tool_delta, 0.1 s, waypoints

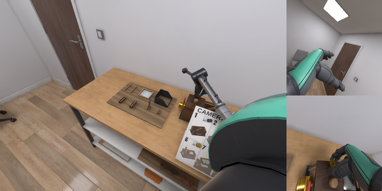R 360 521 596, 1 100 -1, 82 0 57, 20, tips 15 26 125, 24 61 126, 6 61 125, -10 40 66, -21 39 59. L -587 -15 16, 27 15 95, 85 44 -31, 96, tips 15 12 123, 21 -106 124, 4 -106 125, -13 -107 122, -28 -104 102. Base. Head -30 41. Camera 667, 0 66 75, 100 0 0

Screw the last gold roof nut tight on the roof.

R500500500500500500483t501516496i498493497m500492497r500500498l500500497 L500500500500500500500 B500500500 E501499
